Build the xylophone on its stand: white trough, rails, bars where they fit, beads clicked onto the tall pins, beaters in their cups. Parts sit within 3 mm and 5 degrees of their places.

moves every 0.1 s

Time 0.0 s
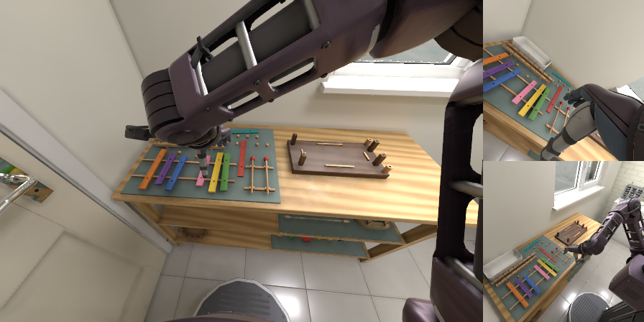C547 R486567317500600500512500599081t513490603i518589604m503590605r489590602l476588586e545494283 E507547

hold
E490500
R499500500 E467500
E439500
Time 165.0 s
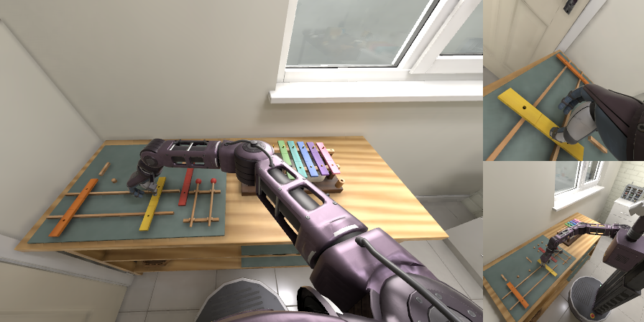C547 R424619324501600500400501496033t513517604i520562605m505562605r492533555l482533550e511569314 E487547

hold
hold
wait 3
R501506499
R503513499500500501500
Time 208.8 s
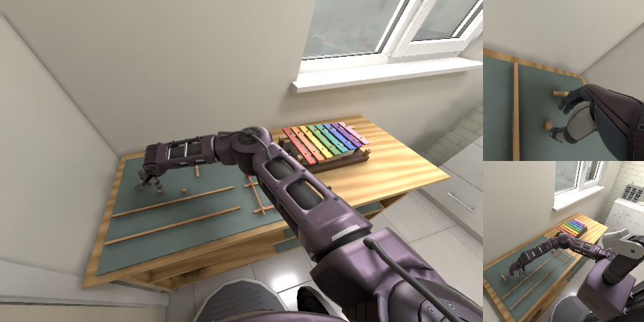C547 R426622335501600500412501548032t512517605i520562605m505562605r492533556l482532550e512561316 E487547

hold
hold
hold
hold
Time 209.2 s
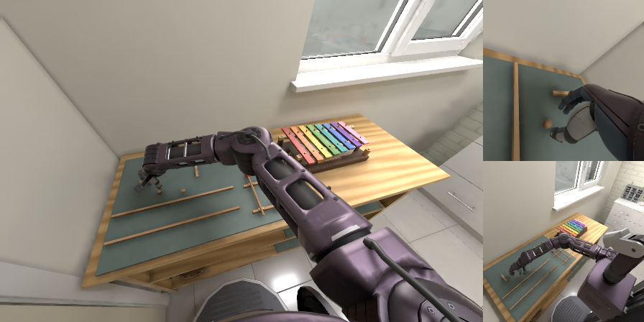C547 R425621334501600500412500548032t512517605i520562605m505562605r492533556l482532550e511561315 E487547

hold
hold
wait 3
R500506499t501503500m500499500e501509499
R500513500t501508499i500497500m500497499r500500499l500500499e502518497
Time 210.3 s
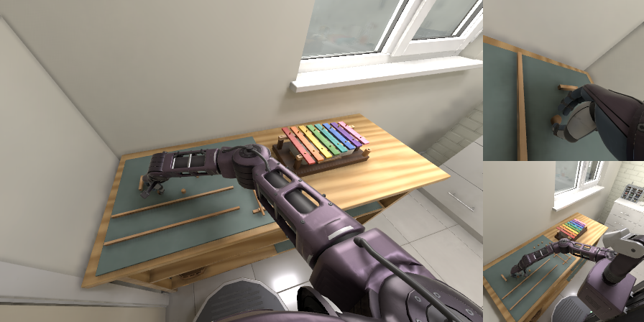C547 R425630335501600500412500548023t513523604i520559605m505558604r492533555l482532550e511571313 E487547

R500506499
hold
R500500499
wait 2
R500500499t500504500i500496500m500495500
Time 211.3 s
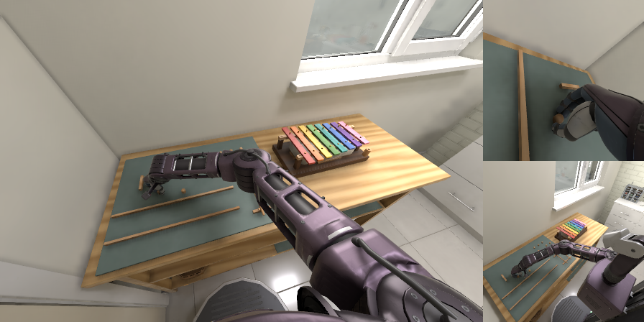C547 R425631335500600500412500548017t513524604i520554605m505553605r492533556l482533550e511574313 E487547

hold
Rt500501500i500499500m500498499
R500498499t500505498i500497499m500496498r500501498l500500498
R500492499t500506498r500500497e501499501
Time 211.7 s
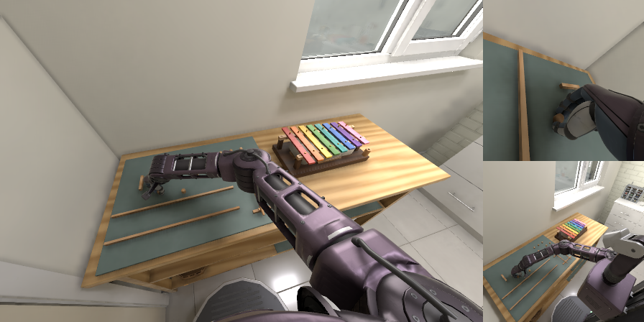C547 R425631335501600500412500548012t513526604i520552605m505550605r492534555l482533550e511574313 E487547

R502484500m500496499l501500498e505497503
R509478503500501500500t500505499r500500498l501500498e512492507
R519475508500502500500r500500498
R534475515500504500500r500500498l500500498
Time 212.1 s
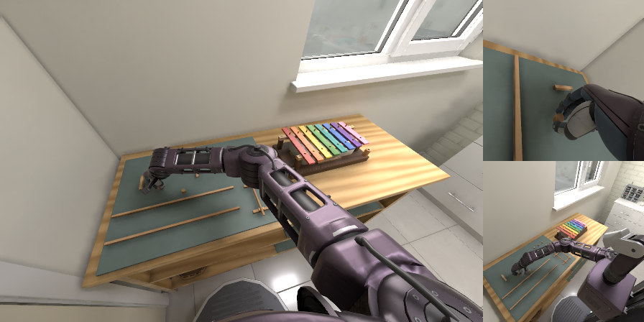C547 R429624336500600500413500549010t513527604i520551605m505549605r492534552l483533547e515572315 E487547

R546476520500505500500i499497500r500500498l500500498
R553479523500506500500
R555481524500506500500i499497499r500501498l500501498e551487511
R555483524500507500500e552487507
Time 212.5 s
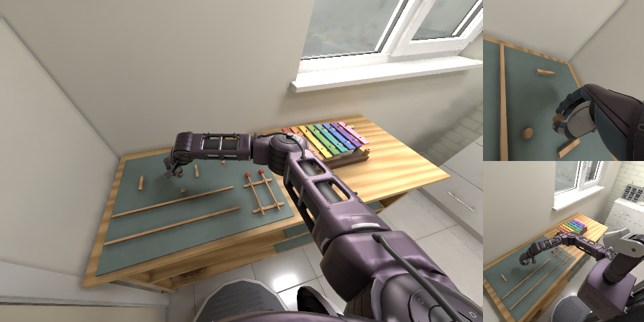C547 R448616345500600501417500555010t513527604i519550605m505549605r492534550l482533545e534567321 E487547

R555484524500507500500e549487504
R556485524499506499500
R556486524499506499500t500506499r499501499l500501499
R555487524500506500500
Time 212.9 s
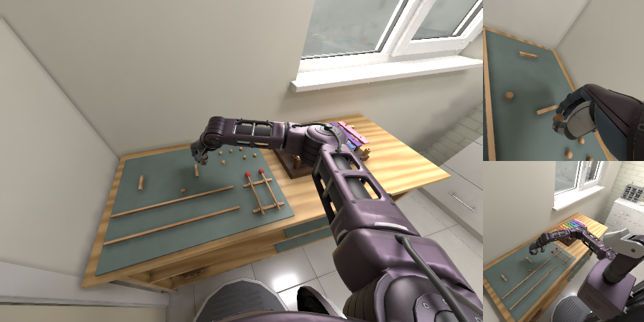C547 R470610355500600500422500562010t513527604i519550605m505549605r492535549l482534544e553562321 E487547

R555488524500506500500
R555487524500507499500
R555488524500507499500e535488490
R555489524500506499500
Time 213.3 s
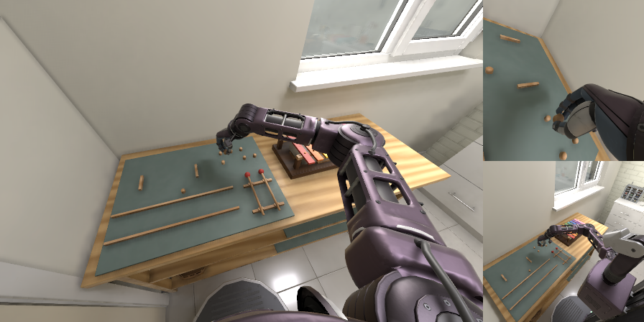C547 R491605364500600500428500569010t513527604i519550605m505549605r491535548l482535544e568560318 E487547

R556489524500506500500
R556489525500507500500
R556490525500507500500
R556491525500507500500
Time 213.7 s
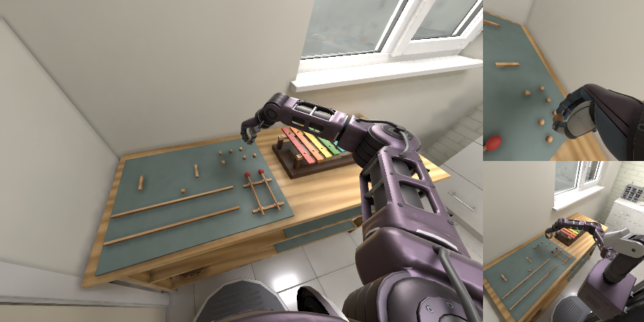C547 R514601375500600500434500575010t513527604i519550605m505549605r491535548l482535544e579558313 E487547

R555492524500506499500
R556492524500506499500
R556493524500506499500e509495495
R554494523501507500500e507497496
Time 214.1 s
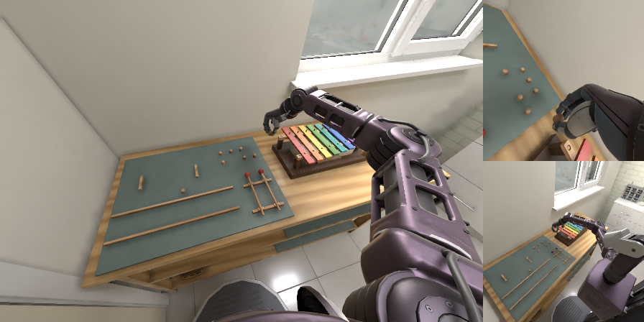C547 R536599384500600499440501580010t513527604i519551605m505549605r491535548l482535544e585557310 E487547

R550496522501506500500e503499497
R543499518501505500500e499501502
R534501515500504499500e496501501
R522503509500503499500e496500503
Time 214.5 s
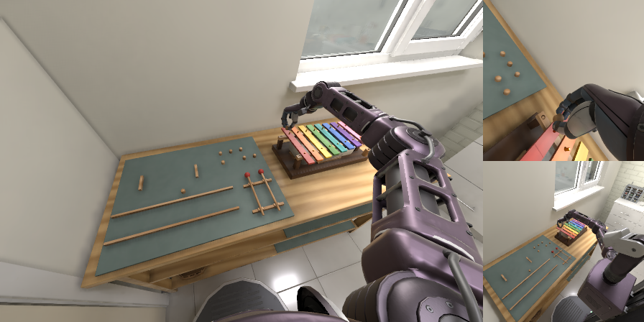C547 R553598392500600500446500584010t513527604i519551605m505549605r491535548l482535544e584557309 E487547

R512505505
hold
hold
R499499499501501500500
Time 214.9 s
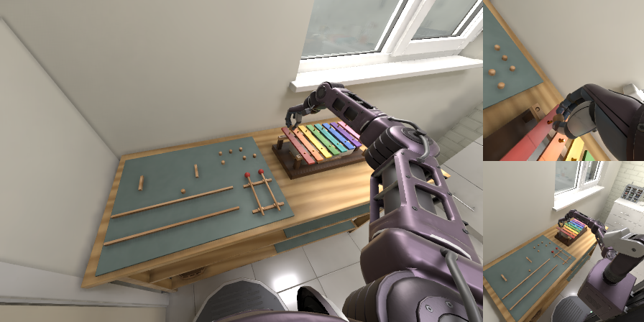C547 R557600394500600500447500585010t513527604i519551605m505549605r491535548l482535544e583557310 E487547

hold
hold
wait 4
R499499498
hold
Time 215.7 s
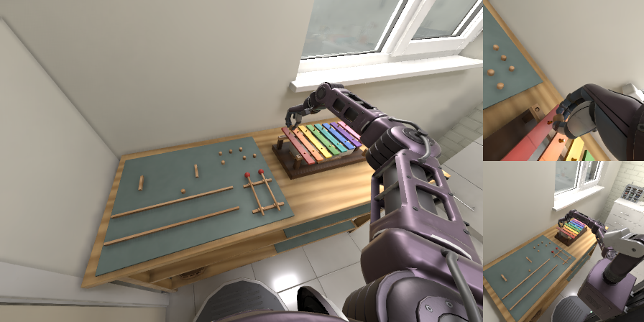C547 R557600394500600500448500585010t513527604i519551605m505549605r491535548l482535544e584557310 E487547

hold
hold
R499502498
R499506498
R499509498
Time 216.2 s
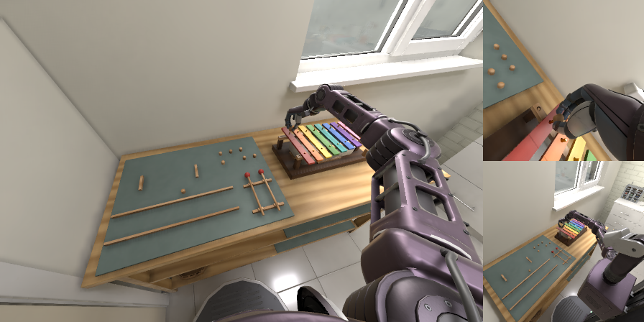C547 R557601394500600500448500585010t513527604i519551605m505549605r491535548l482535544e584558310 E487547

R499509498
R499507498
R499505499
hold
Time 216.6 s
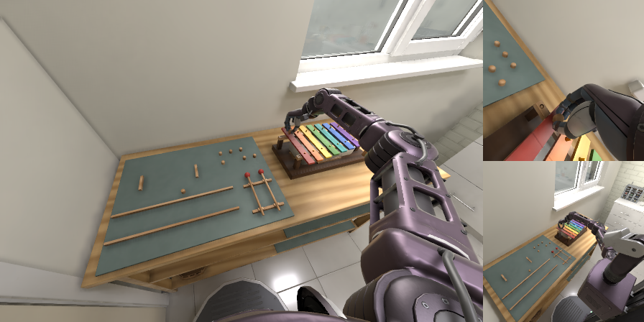C547 R557604394500600500448500585010t513527604i519551605m505549605r491535548l482535544e584559310 E487547

hold
hold
R499500498t500510497i500497499m500495498
R499501498t501518493i499492498m500491496l500500501
Rt503527487i498487495m499487493
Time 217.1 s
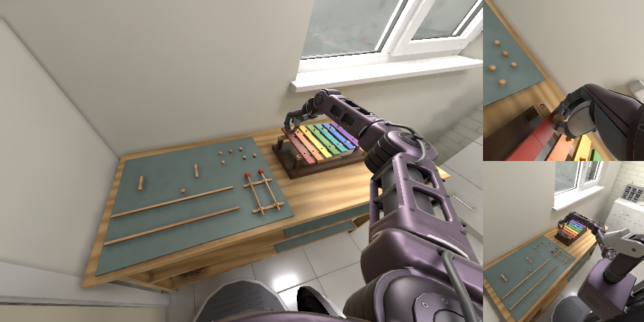C547 R557605394500600500448500585009t513528604i520550605m505549605r491535548l482535544e584559309 E487547

R499501499m499486493r500501499l500500499
R499501499i498486495m500485493
R499502499i498485494m501488494
R498504499t502523489
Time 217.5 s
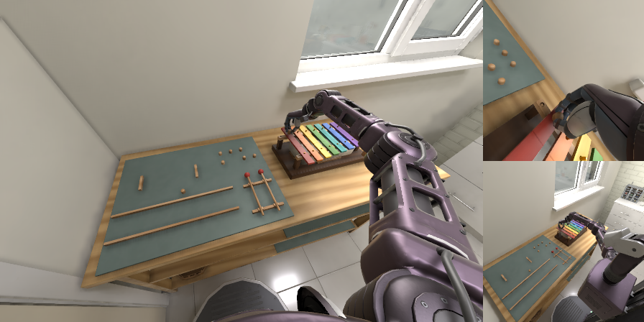C547 R557605394500600501448499586006t515530603i521551606m506546604r491536548l482535543e584560310 E487547

R497506498t500520491i497488495m499491495r500500499
R498507499t501516493i497489496m502498499l500501500
R498507500t503513496i497490497m502505504
R497507499499499500500t503510497i497490497m501507505
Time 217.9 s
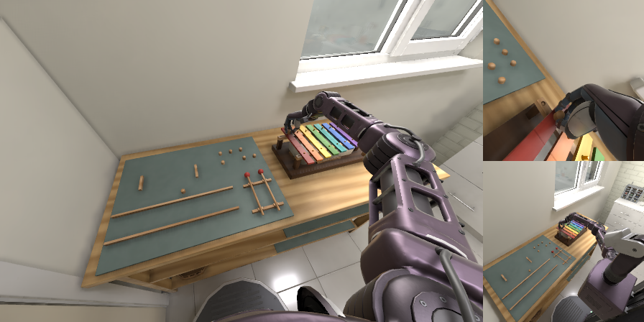C547 R557606394500600501448499586000t511533602i522552606m505539600r491536547l481535543e584560310 E487547

R496505499t504509497i497491497m501508505
Rt504505498i497492497m501509504
Rt504502500i497493498m501510505
Rt504501500
R496503499t504505499i498491497
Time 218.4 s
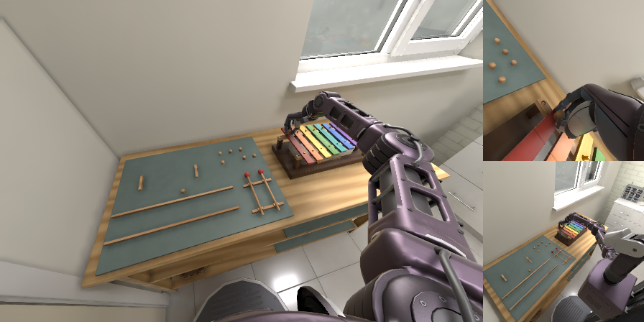C547 R557607394500600501448499585002t512531603i521553606m505540601r491536547l481535543e583561310 E487547

R496500498i498491497
R496498498
R495495499
R495495499
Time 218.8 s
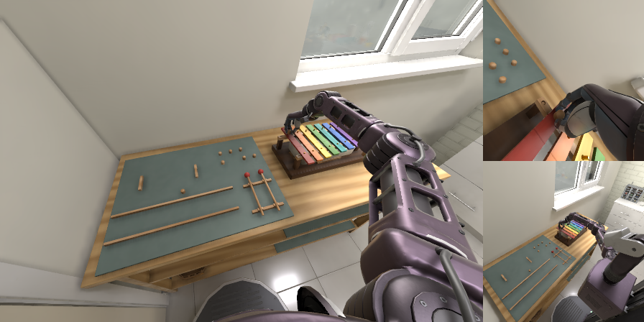C547 R557606394500600500448500585003t512532603i521553606m505541603r491536547l481535543e583560309 E487547

Rt504504498m501507503
Rt504504499i498492498
hold
Rt504506498i497488496
Ri497491497
R496496498t504505498i498492497
Rt504504499
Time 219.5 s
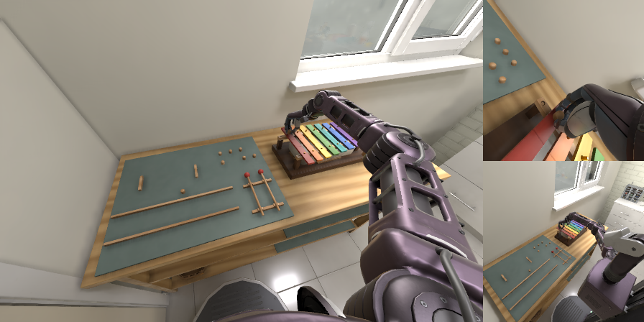C547 R557606393500600500448500585004t513531603i520553606m505542603r491536547l481535543e583560309 E487547

Rt504505499
Rt504507498i497488496
Rt504508497i497487495
Ri498490497
R495495498
hold
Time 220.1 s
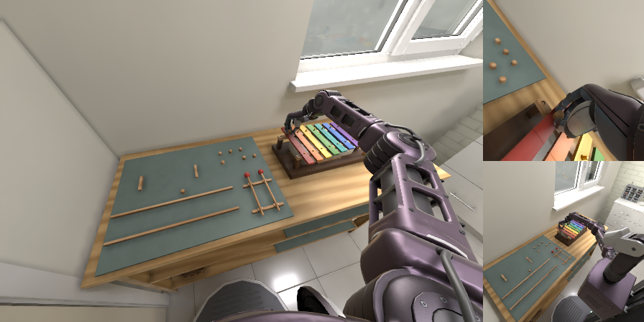C547 R557606393500600500448500585004t514531603i521553606m505543603r491536547l481535543e583560309 E487547

Ri497488496
hold
hold
Ri498489496
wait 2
R495497499t502504499i499495498m500503501
R495499499t500501500i499500500m500501500
Rt500498500i500502500m500503500
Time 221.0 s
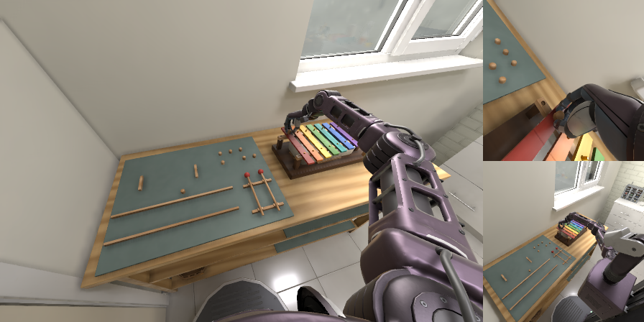C547 R557606394500600500448500585006t513530604i520554606m505542603r491536547l481535543e583560309 E487547

R496498498t501496500i500505500m500505501
R495492498t501491500i500508500m500515502r500500501l500500501
R494485497t500490501i500505500m501519503r500497503l501498504
R485481493500498500500t499494501i500501500m501519502r500498505l500499503
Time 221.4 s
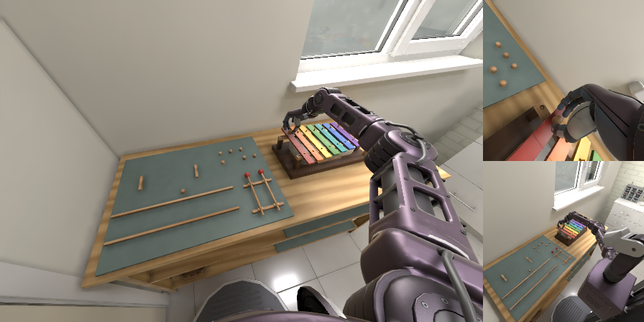C547 R556603393500600500447500585025t513521604i520561606m505558605r492534549l482534545e584559309 E487547

R478483487500497500500m501507501r500499503l501498504
R465489481500495500500m500499500r500500502l500500503
R455494476500494500500m500496500r500500502l500500501
R449499472500493500500l500500501e502498499
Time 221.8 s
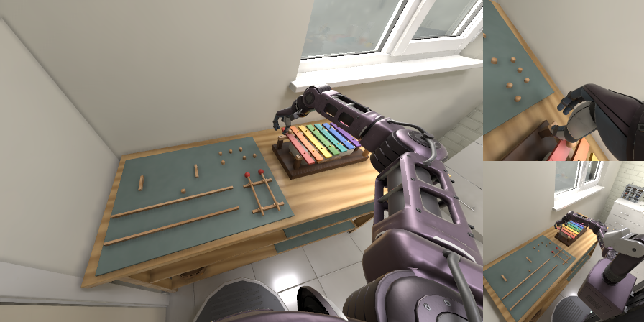C547 R542599386500600500442500581027t513520605i520559606m505560605r492534552l482534548e586558308 E487547

R448501471500493500500r500500502l500500501e499497501
R448503471500493500500r500500502e494498505
R447504472500493500500
R448506472500493501500r500500502l501500501
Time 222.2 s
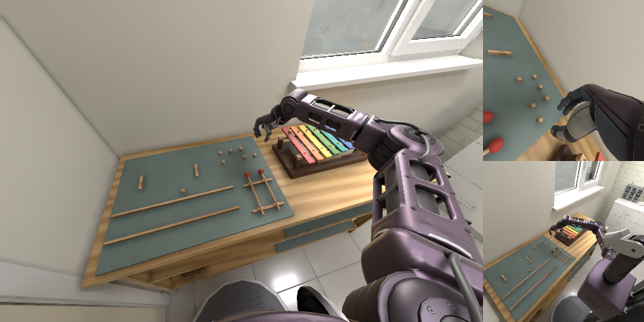C547 R521600375501600501435500576026t513520605i520559606m505559605r492534554l482534549e584556310 E487547

R447507471499492501500
R448508472499492500500
R448508472500493500500l500499501
R448509472500493500500e475504512
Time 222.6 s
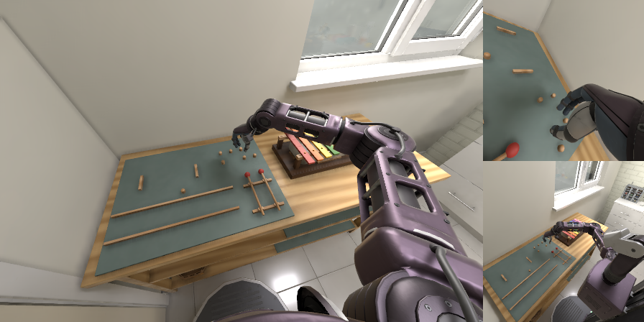C547 R501604364500600500427500569026t513520605i520559606m505559605r492534556l482533550e577559314 E487547

R449509471500493500500e475503511
R449509472500493500500e470503512
R449511472500493500500
R449511472500493500500
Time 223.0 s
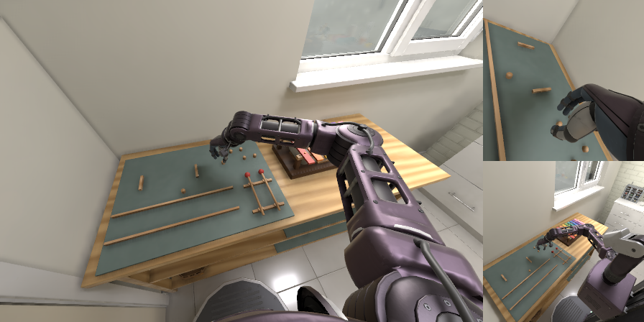C547 R482608354501600500421501561026t513520605i520559606m505559605r492534556l482533550e566561318 E487547

R449512471500493500500
R449512472500493501500
R450514473500493501500
R453514474500493500500
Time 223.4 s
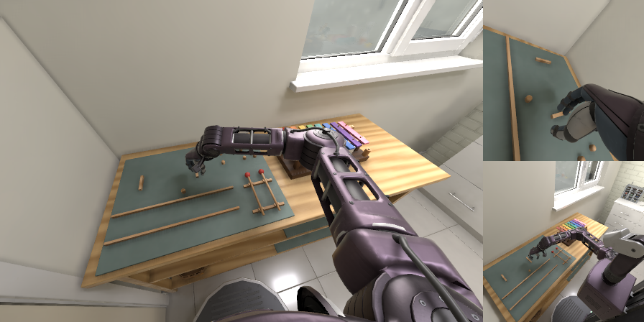C547 R462613343500600500416500554026t513520605i520559606m505559605r492534556l482533550e551565321 E487547

R457515476500494500500e463509500
R464514480500495500500e468506499
R472513485
R483511490501498500500
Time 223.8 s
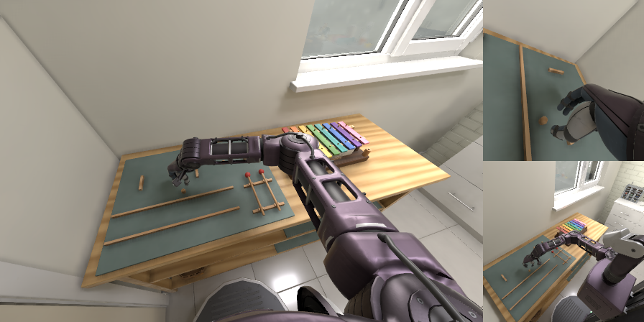C547 R449619336501600500413501549026t513520605i520559606m505559605r492534556l482533550e538568321 E487547

R490508494
R496504497500499501500
hold
hold
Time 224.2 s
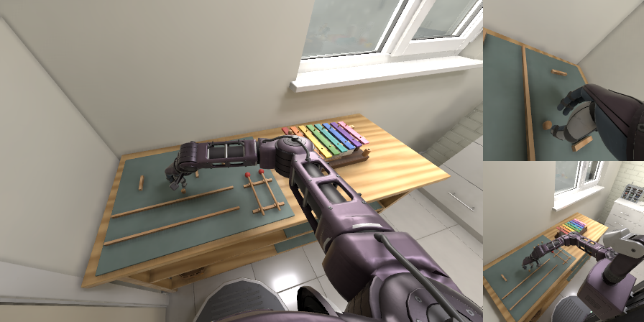C547 R448621335500600500412500548026t513520605i520559606m505559605r492534556l482533550e535570320 E487547

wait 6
R500500499
hold
hold
hold
R500507499
R500515500501500499500
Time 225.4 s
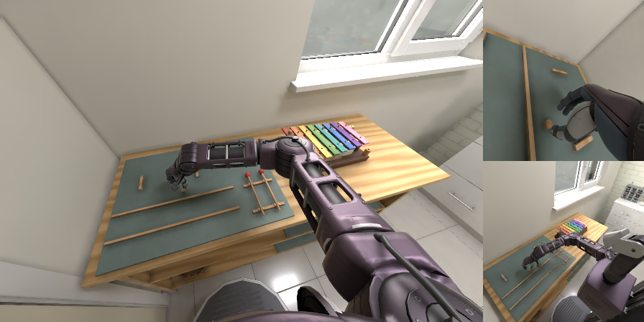C547 R448622335500600500412500548026t513520605i520559606m505559605r492534556l482533550e536571320 E487547

R500522500
R500523499
R499519498
R499512499
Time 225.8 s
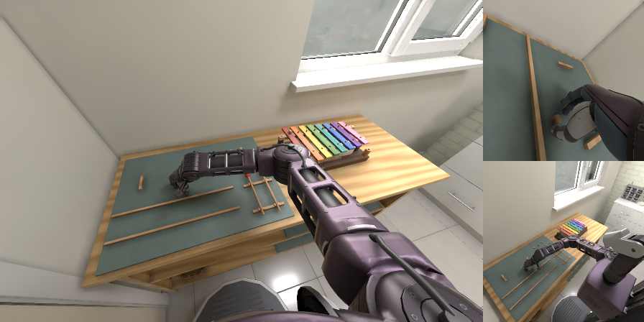C547 R448631336501600500412500548026t513520605i520559606m505559605r492534556l482533550e535575319 E487547

R499505499
R500502499
R500500499
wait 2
Rt500505500i500493500m500495500
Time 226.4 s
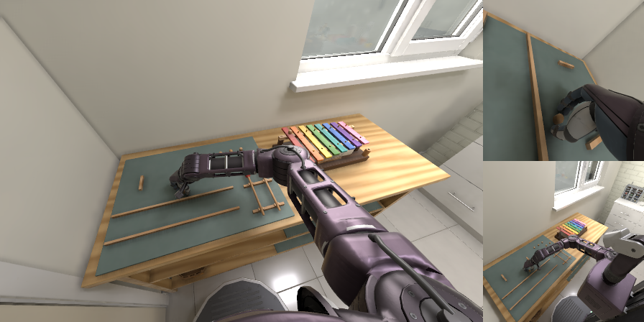C547 R448631336501600500412500548026t513520605i520559606m505559605r492534556l482533550e535576318 E487547

R500500499
Rt500505500i500493500m500495500
Rt500504500m500495500
R499500499t500504499i499496499m500498499r500500499l500500499
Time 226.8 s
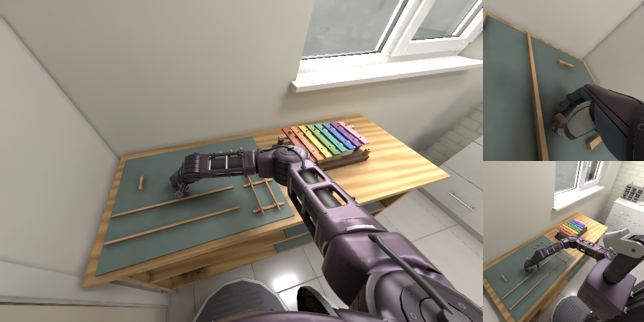C547 R448632336501600500412500548014t513526605i520551606m505553605r492534556l482533550e535576318 E487547

Rt500502500i500499499m500498500r500501500
Rt500504499i499496499r500500499
R500499499t501505499m500498500r500500498l501501498
R500493499i499496499m500498499
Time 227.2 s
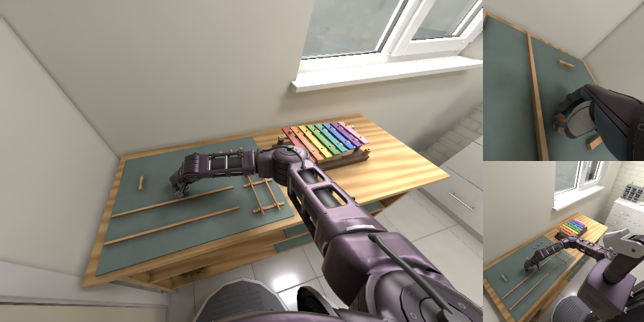C547 R448632335501600500412500548011t512527604i520550605m505551605r492534555l482533549e535576318 E487547

R501485500m500498499r500500497l501500498
R506478503500502500500l500500498
R514476507500504500500
R528475513500507500500r500501499e527484505
